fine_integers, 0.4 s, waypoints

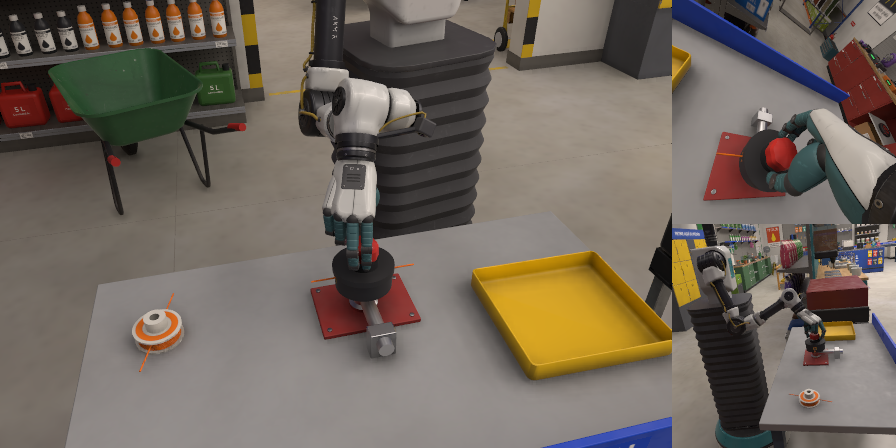R 481 -347 119, 1 1 -100, 86 -52 0, 53, tips 16 13 124, 24 81 126, 7 81 125, -10 40 66, -22 39 60. Base. Camera 1110 -629 638, -77 29 -56, 38 93 -3
48089,-34665,11921,-27321,-15407,-165,5285,1551,1294,12433,2379,8067,12555,653,8090,12535,-986,4006,6554,-2159,3919,5965,0,0,0

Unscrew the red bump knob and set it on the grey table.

48153,-34615,11836,-31275,-2545,29,5298,1548,1255,12432,2386,8119,12555,657,8107,12538,-988,4012,6578,-2129,3930,5897,-3,-5,1
